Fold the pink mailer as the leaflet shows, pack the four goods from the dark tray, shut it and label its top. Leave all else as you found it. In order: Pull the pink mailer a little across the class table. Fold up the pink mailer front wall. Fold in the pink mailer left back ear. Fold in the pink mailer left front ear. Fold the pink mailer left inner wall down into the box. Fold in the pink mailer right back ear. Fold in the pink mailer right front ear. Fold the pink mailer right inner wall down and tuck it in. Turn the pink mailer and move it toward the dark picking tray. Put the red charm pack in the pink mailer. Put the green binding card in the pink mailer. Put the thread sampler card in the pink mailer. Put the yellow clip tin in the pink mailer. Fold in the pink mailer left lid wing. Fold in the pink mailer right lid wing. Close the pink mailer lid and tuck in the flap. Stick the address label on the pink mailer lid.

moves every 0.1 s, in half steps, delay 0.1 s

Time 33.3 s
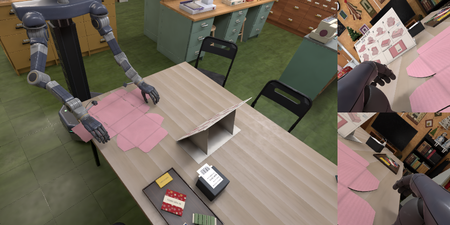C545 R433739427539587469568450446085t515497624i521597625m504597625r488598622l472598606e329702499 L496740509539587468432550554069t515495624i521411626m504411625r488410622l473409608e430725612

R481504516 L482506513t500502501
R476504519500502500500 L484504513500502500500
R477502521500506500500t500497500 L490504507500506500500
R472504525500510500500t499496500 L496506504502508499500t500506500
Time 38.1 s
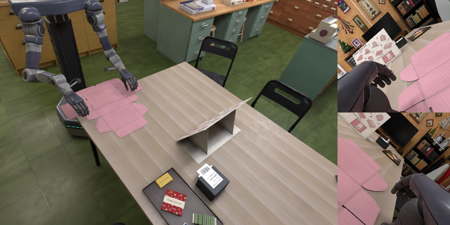C545 R396736470532590469572456447059t515509624i521584625m504583625r488584622l473590609e294725534 L455735533534585460445553564064t515494625i521414626m504415625r488415622l473413609e401735640

R504502530504468513500i500498500m500499500l500497500 L403494504496500497500t500499500m500501500
R504502530504468513500t500509499i500495499m500497499 L403494508496500497500t500493500i500503500m500503500
R504502530502468513500t500502500i500498500m500499500 L407496520496502497500t500499500i500501500m500501500
R504502530502468513500t500508500i500495500m500497500l500499500 L413500537496502497500t500494500i500503500m500501500
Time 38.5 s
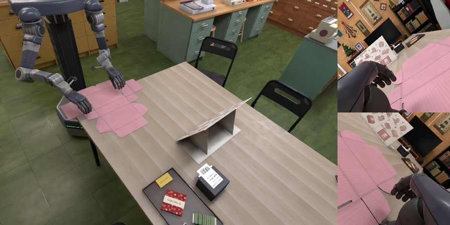C545 R397737477529593479587465466050t515514624i521580625m504580625r488580622l473583609e291718527 L433733534536583457446556563059t515491625i521416626m504416625r488415622l473413609e389737644

R504500530502468513500t500497501i500501501m500501501 L418502550496500497500t500502500i500498500m500498500
R505502529502468513500t500497500i500502500m500501500 L420502558496500497500e402486563
R505502529504468513500 L420504560498500496500e396472570
R504502530504468513500 L421504557496500496500e404460573
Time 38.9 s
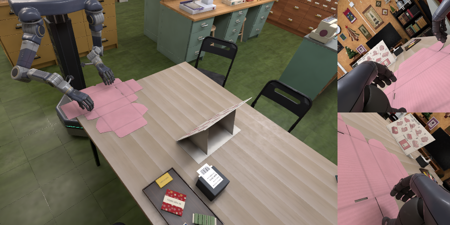C545 R397738483524596486596475488047t515517625i521578626m504579626r488580622l473582609e291713520 L414733544538581454448559561058t515489625i521416626m504416625r488415622l473413609e370736656

R505502531502468513500 L426510553496500496500
R506502530502470513500 L437520547496500497500
R505502529502470513500 L459540530496500497500
R505502529503468514500 L487568506496500497500
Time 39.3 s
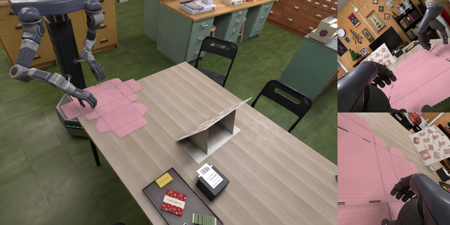C545 R398739490516598494598485512050t515514624i521579625m504579625r488580622l473582609e295707515 L398736555540578452449563559059t515490625i521416626m504416625r488415622l473413609e352726672

R506502530503468514500e529472479 L503560496498500496500
R506502530502468513500e531472482 L504526498
R505502531502468513500e536476487
R505502531502468513500e538478487
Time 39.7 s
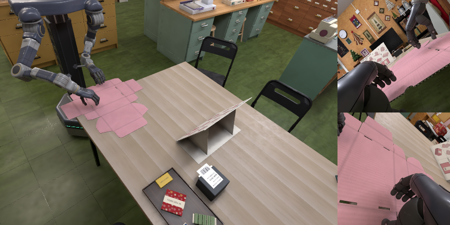C545 R399740496507600498593494536050t515514624i521579625m504579625r488580622l473582609e301702511 L397746555542576451451565558059t515490625i521416626m504416625r488415622l473413609e353726674

R503510523503478510500
R501524511
R499532503501498502500
R500532500
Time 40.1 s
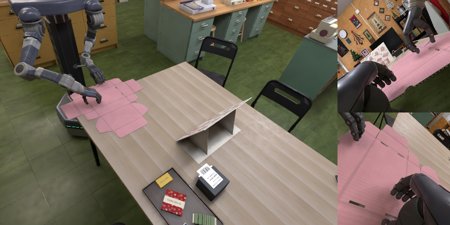C545 R400742501500600500586500550050t515514624i521579625m504579625r488580622l473582609e307700510 L397746555542576451451565558059t515490625i521416626m504416625r488415622l473413609e353726674

R501522502
R498522501
R498522501
Ri500501501
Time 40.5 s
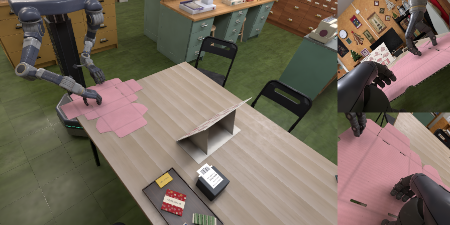C545 R400745501500600500586500551050t515513624i521578625m504578625r488580622l473582609e308700511 L396746556542576451451565558059t515490625i521416626m504416625r488415622l473413609e353726674

Rt500502501m500502501
Ri500502501
L502500499
Rt499503501 L503502496
Rt499503500i500503500
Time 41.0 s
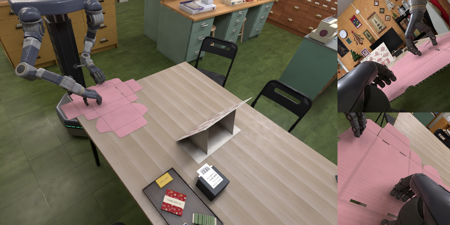C545 R400744501500600500586500551050t515513625i521578625m504579625r488580622l473582609e308700511 L397746556542576451451565558059t515490625i521416626m504416625r488415622l473413609e353726674

hold
Rm499502501
hold
Rt499503500i500503501 L505498493
Ri500504501 L524498468
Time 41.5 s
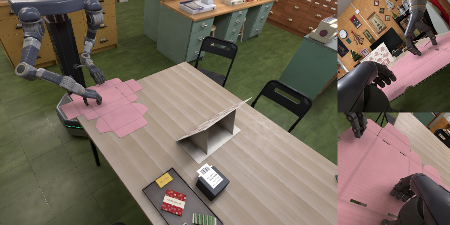C545 R400745501500600500586500551050t515513625i521578625m504579625r488580622l473582609e308700511 L397746555542576451451565558059t515490625i521416626m504416625r488415622l473413609e353726674

L535494449
Rt500504500 L521478461
Ri500504500 L503462483501500502500
L504452489503500505500t501497500
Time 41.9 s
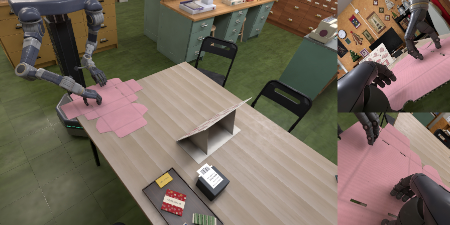C545 R400744501500600500586499551050t515514625i521579626m504579625r488580622l473582609e308700511 L401743547542577451451564559063t514494624i521416626m504416625r488415622l473413609e358731666

L511450486506500508500
Rm500502501 L517452480513500512500t502494500
Ri501504500 L521460474517500516500t503493500
L522470473519502515500t503492500
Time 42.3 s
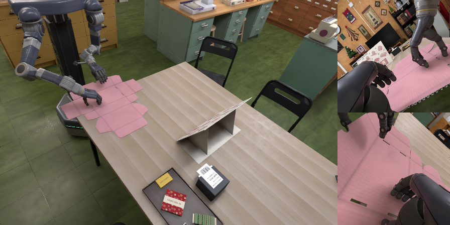C545 R400744501500600500586500551050t515514625i521579625m504580625r488580622l473582609e308700511 L404734544536583457446556563064t514495624i521416626m504416625r488415622l473413609e367735658

L524478472519502515500
L529480468519500515500t503491500
Rm501502500 L533482459519500515500
Rt498504499i500501500 L535488453520500517500t503490500
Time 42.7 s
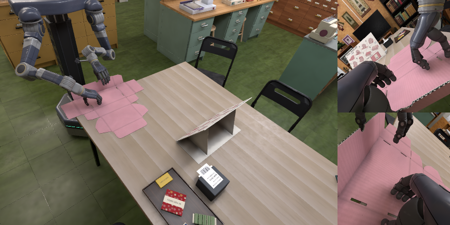C545 R400744501500600500586500551051t516514625i521581625m503580625r488580622l473582609e308700511 L409730538527591470442540570064t514495624i521416626m504415625r488415622l473413609e399735639

L538496454518498518500t503489500
Rm500501501 L535502458515498517500
Rt498503500 L530506462510500511500t503488500
Rt499505500i500498500m500499500 L525510470505500506500t503489500
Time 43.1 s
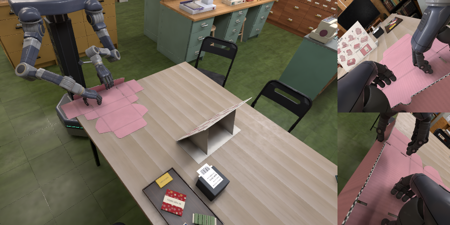C545 R400745501500600500586499551052t516514624i521582625m504580625r488580622l473582609e308700511 L416730529515597483438523575062t515493624i521416626m504415625r488415622l473413609e412727623

Rt500508500i500496500m500498500 L520512477t502489500
L516512483
L510516488
L505520493
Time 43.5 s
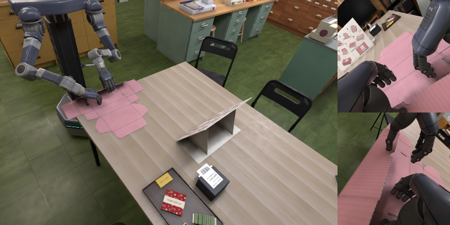C545 R400745501500600500586500551052t516514624i521582625m504580625r488580622l473582609e308700511 L420733525513598485437520575058t517489625i521416626m504415625r488415622l473413609e414725620

R496522502500500500500t500507500 L503522496t500494500
Rt500506500 L504526498
Rt500505500 Lt501496500
Rt500504500i500497500
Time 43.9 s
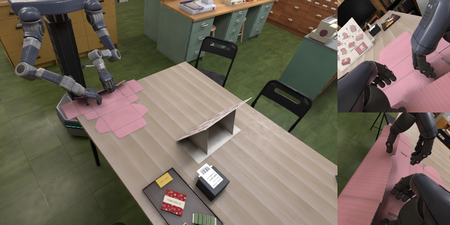C545 R400745501500600500586500550050t515515624i521581625m504579625r488580622l473582609e308700511 L419734525513598484438520575056t515487624i521416626m504415625r488415622l473413609e414725620

Rt500503500 Lt501498500
Ri500498500m500501500
Rt500502500 Lt501499501
hold
Lt501500501
Rt501503500
Rt501504500 Lt501500500
Ri500498500 Lt501501500
hold
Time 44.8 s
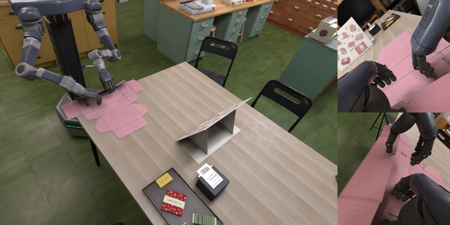C545 R400745501500600500586500551051t515514624i521581625m504579625r488580622l473582609e308700511 L420734524513598485437520575058t515489624i521416626m504415625r488415622l473413609e414725620

Lt501501501
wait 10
Lt501498501
hold
Lt501498500
hold
Lt501498500
hold
hold
hold
Lt501497501
hold
hold
Lt501497500
hold
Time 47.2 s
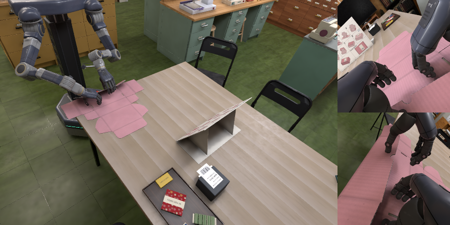C545 R400745501500600500586500551051t515514624i521581625m504579625r488580622l473582609e308700511 L420735524513598485437520575060t515491624i521416626m504415625r488415622l473413609e414725620

hold
hold
hold
hold
hold
hold
hold
Lt501496501
hold
hold
hold
hold
hold
hold
hold
hold
hold
hold
hold
Lt501496500
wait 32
Lt501496501
hold
hold
hold
hold
hold
hold
hold
hold
Lt501496500
hold
hold
hold
hold
hold
hold
L504516498t501497500
L504508498
L503498501
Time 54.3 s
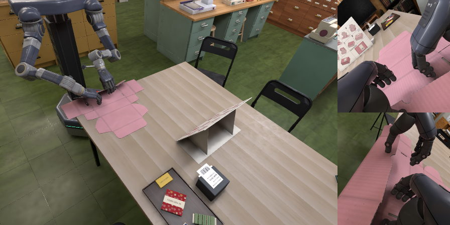C545 R400745501500600500586500551051t515514624i521581625m504579625r488580622l473582609e308700511 L420735525513598485437520575060t515491624i521416626m504415625r488415622l473413609e414725620

L496488506t501496500
L491482513
L484480521
L478484527
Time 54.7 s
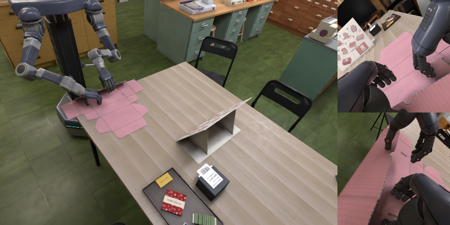C545 R400745501500600500586500551051t515514624i521581625m504579625r488580622l473582609e308700511 L419732526513598485437520575060t516491624i521416626m504415625r488415622l473413609e414725620

L475492530t500497500
L473498531t499498500
L478502527e492508515
L480504523t499500500
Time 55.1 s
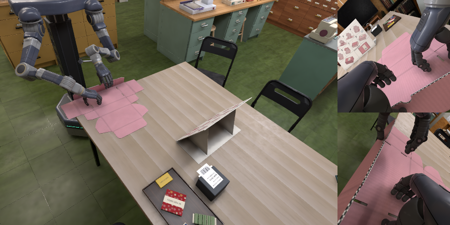C545 R400745501500600500586500551051t515514624i521581625m504579625r488580622l473582609e308700511 L413729532513598484437521575057t516488624i521416626m504415625r488415622l473413609e411728623

L483506520t500502500
L483502520t500503500
L485474519
L485450519
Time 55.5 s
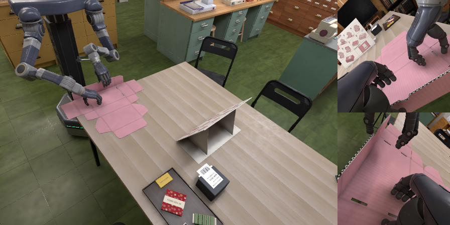C545 R400745501500600500586500551051t515514624i521581625m504579625r488580622l473582609e308700511 L409730537513598484437521575058t515489624i521416626m504415625r488415622l473413609e409730626

L490462512
L497486504
hold
hold
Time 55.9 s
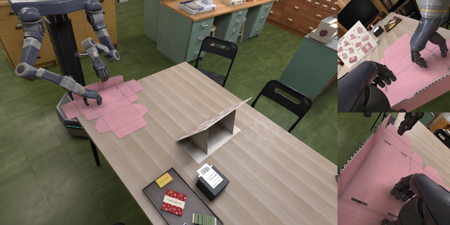C545 R400745501500600500586500551051t515514624i521581625m504579625r488580622l473582609e308700511 L407722540513598484437521575060t515490624i521416626m504415625r488415622l473413609e411728622

L500502500
hold
L500502500
L500502500
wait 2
L506528499500502500500
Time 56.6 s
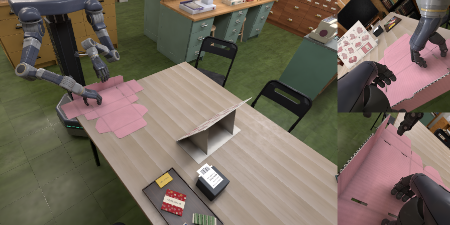C545 R400745501500600500586500551051t515514624i521581625m504579625r488580622l473582609e308700511 L407723540513598484437521575060t515490624i521416626m504415625r488415622l473413609e411728622

L513550494500504500500
L527536473
L541510453e525484483
L542502450e530478476
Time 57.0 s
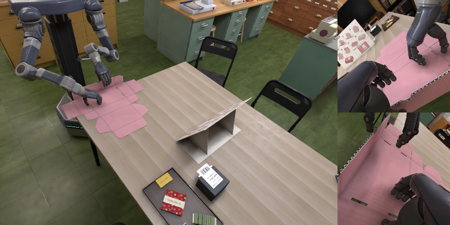C545 R400745501500600500586500551051t515514624i521581625m504579625r488580622l473582609e308700511 L411730536513598484439521576060t515491624i521416626m504415625r488415622l473413609e409730626

L536502460e521484480
L527506469t500498500e513490487
L522510473
L518512478t500495500
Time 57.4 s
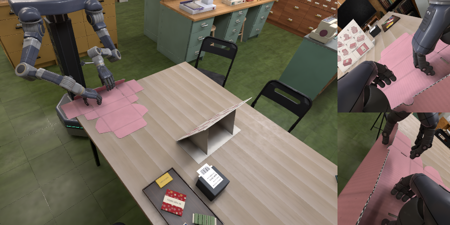C545 R400745501500600500586500551051t515514624i521581625m504579625r488580622l473582609e308700511 L418731527513598484438520576063t515494624i521416626m504415625r488415622l473413609e414726621

L513514482
L510518488t500494501
L504520496t500493501
L504522498t501492501
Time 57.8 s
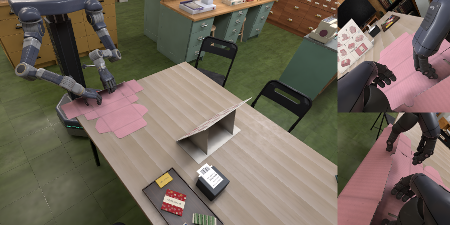C545 R400745501500600500586500551051t515514624i521581625m504579625r488580622l473582609e308700511 L421733524513598484439521576064t514495624i521416626m504415625r488415622l473413609e415725620

L502526499t501491500
hold
Lt502491500
L505522497499500498500
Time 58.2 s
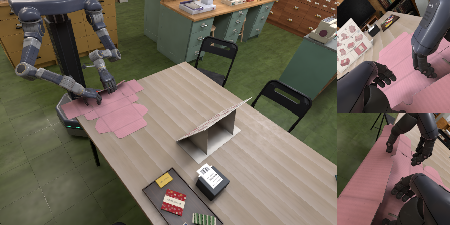C545 R400745501501600500586500551051t515514624i520581625m504579625r488580622l473582609e308700511 L420734524512598484438520576061t514492624i521416626m504415625r488415622l473413609e414725621

hold
hold
Lt503491501
hold
Lt504490501
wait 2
Lt504489500
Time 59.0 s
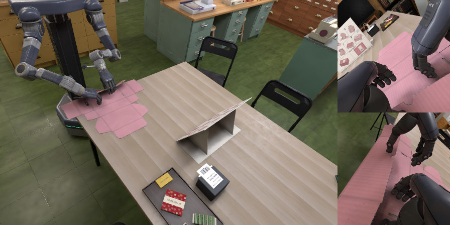C545 R400745501501600500586500551051t515514624i520581625m504579625r488580622l473582609e308700511 L420734524512598485439520577061t514492624i521416626m504415625r488415622l473413609e415725620

hold
Lt505489500
hold
Lt505489500
hold
Lt505488500
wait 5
Lt506487500
L504520498
L504510498
L504500498
L498490501
L489484510
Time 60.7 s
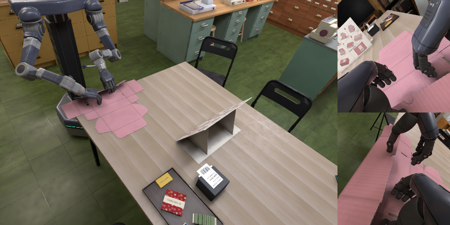C545 R400745501500600500586500551051t515514624i520581625m504579625r488580622l473582609e308700511 L421734524512598485439519577059t516490625i521416626m504415625r488415622l473413609e415725620

Rt500505500 L482482522
L477486530t501496499
L475492530t499500500
L473496531t498503500
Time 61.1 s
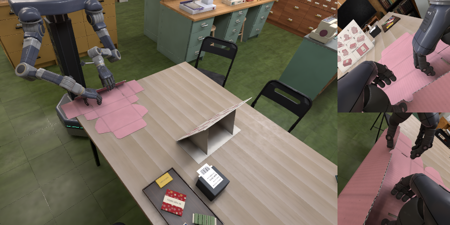C545 R400745501500600500586500551051t515514624i520581625m504579625r488580622l473582609e308700511 L417730528513598484439521576050t519480624i521416626m504415625r488415622l473413609e413726622

L477502530t497505500e491510518
L481506525t497506500
L484506521t497506500
L483502520t498505500
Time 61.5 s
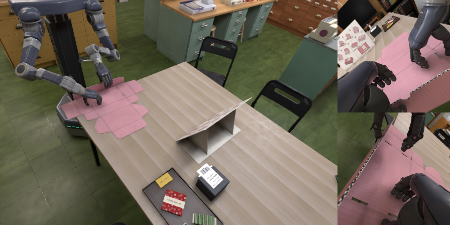C545 R400745501500600500586500551051t515514624i520581625m504579625r488580622l473582609e308700511 L412730535513598483439521576054t517485624i521416626m504415625r488415622l473413609e411729625

L483474520t499504500
L485448519
L490460512
hold
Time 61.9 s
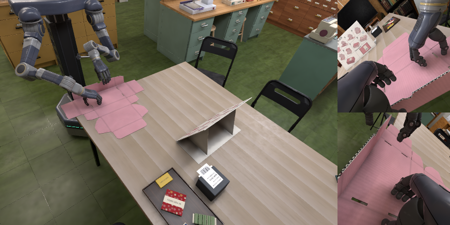C545 R400745501500600500586500551051t515514624i520581625m504579625r488580622l473582609e308700511 L409725539513598483439521576059t515490624i521416626m504415625r488415622l473413609e411728624

hold
hold
R496502502 L536478487497500504500t500505500i500495500m500495500r500495500l500498500
R497484504500502500500 L572458473495500507500
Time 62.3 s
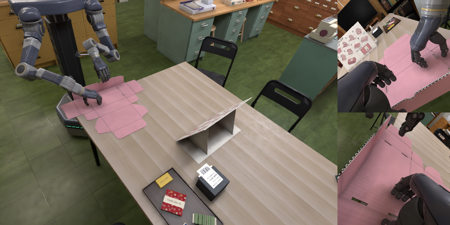C545 R400745501500600500586500551050t515515624i520581625m504579625r488580622l473582609e308700511 L409722539513598484439521576060t515491624i521416626m504415625r488415622l473413609e411728623

R501478506500516500500t500497501i501502501m500504501r500504500l500504500 L585458473492498511500
R500484513500530500500t500486501i500511501m500512501r500511500l500510499 L587470481487498513500l500498499e531484509
R500492518499534498500t500480500i500516500m500516500r500516500l500512498e475508504 L592488487482498518500
R501496515499534498500t500483500i500513500m500513500r500513500l500511497 L598504491478496522500
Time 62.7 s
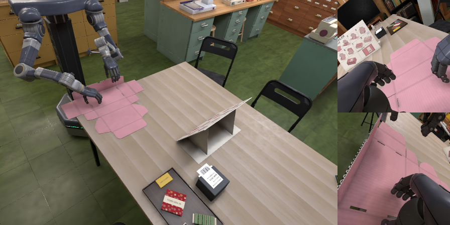C545 R400742502500600500593500537062t515510625i521586626m504587626r488587622l472589609e305701511 L428715533504597476436521574069t515495624i521411626m504411625r488410622l473410609e418723621

R504498512500536500500 L602514494477494525500l500501501
R504496513500536500500 L600518495477496525500
R503496514500534500500 L591518495477496525500l500501501
R501496515500534500500 L579518496477494525500l500499500
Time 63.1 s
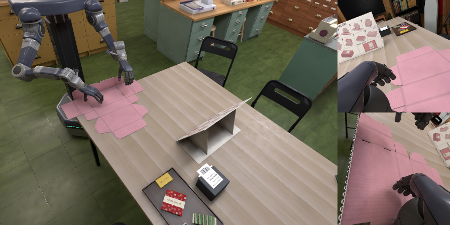C545 R401741505500600500599500511085t515496625i521597626m504597626r488597622l472597606e300703512 L450717530486591461430519569069t515495624i521411626m504411625r488410622l472410609e420724628

R501496515500536500500 L570520496477494525500
R503496514500536500500e502504504 L565522496475496526500
R503498514500534500500 L563524495475496526500
R503496514500534500500 L560528495477494525500
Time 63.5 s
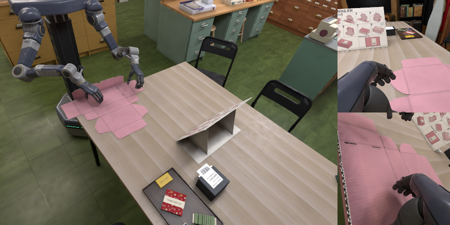C545 R401740508500600500599500483085t515496625i521596626m504597626r488597622l472597606e299705514 L465721528470578445424516563069t515495624i521411626m504411625r488410622l472409609e421724630

R503498514500536500500 L553528494478494527500
R503496514500536500500 L547526495478496527500
R503496514500534500500 L542526495477496525500
R503496514500534500500 L542526495477494525500
